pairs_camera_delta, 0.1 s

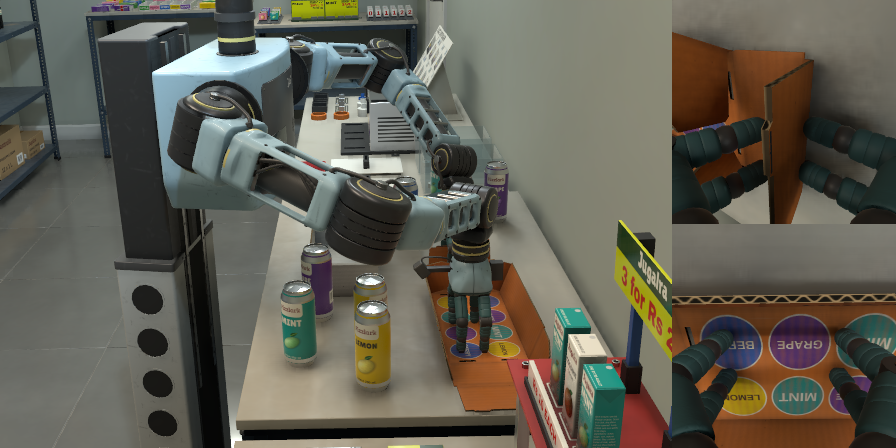R 220 176 1410, 3 93 36, -1 -36 93, 79, tips 18 -47 131, 19 47 131, -19 47 131, -19 -49 131. L 237 97 1620, 3 99 -11, 0 11 99, 22, tips 18 20 110, 19 -18 109, -19 -18 109, -19 18 109. Base. Camera 699, -3 -93 -36

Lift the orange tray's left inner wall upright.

R: position x=-1 y=+14 z=+4 rotation rx=+0.0 ry=+0.1 rz=-0.4 grip=-1 thumb thumb_x=+1 thumb_y=+1 thumb_z=+1 index index_x=+0 index_y=+0 index_z=+1 middle middle_x=+0 middle_y=+0 middle_z=-1 ring ring_x=+0 ring_y=+0 ring_z=+0 | L: position x=+1 y=-2 z=-6 rotation rx=+0.4 ry=-0.1 rz=+0.1 grip=-1 thumb thumb_x=+0 thumb_y=-2 thumb_z=-1 index index_x=+0 index_y=+0 index_z=+0 middle middle_x=+0 middle_y=+0 middle_z=+0 ring ring_x=+0 ring_y=+0 ring_z=+0 | base forward=+0 left=+0 turn_left=+0.0
